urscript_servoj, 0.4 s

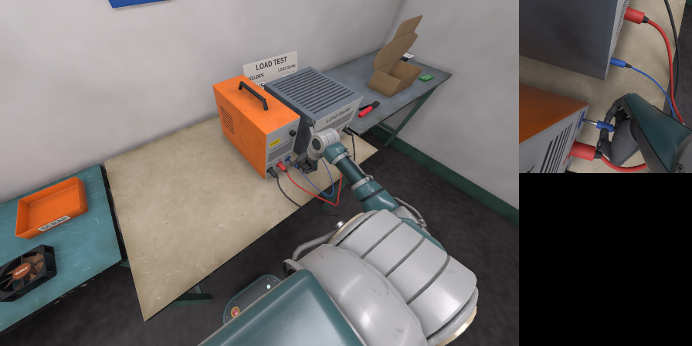R joints -10 45 16 99 49 -84 101, 431 -423 53, 35 59 -73, -6 -76 -65, 2, tips 18 34 107, 19 57 108, 6 45 63, -10 43 56, -22 42 51. Torso joints 767. Base. Head -32 55. Camera 113 -44 678, 49 -30 -82, -53 -85 0
servoj([-0.1726, 0.7934, 0.2754, 1.7268, 0.8468, -1.4639, 1.7635])
rq_move(250)
set_thumb([0.018, 0.034, 0.107])
set_index([0.019, 0.057, 0.108])
set_middle([0.006, 0.045, 0.063])
set_ring([-0.010, 0.043, 0.056])
set_little([-0.022, 0.042, 0.051])
set_torso([0.767])
set_base([0.000, 0.000, 0.0000])
set_head([-0.5615, 0.9545])

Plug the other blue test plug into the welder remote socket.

servoj([-0.1431, 0.7932, 0.2532, 1.7095, 0.8403, -1.4655, 1.7656])
rq_move(255)
set_thumb([0.019, 0.042, 0.103])
set_index([0.020, 0.049, 0.104])
set_little([-0.021, 0.041, 0.052])
set_base([0.000, 0.000, -0.0003])
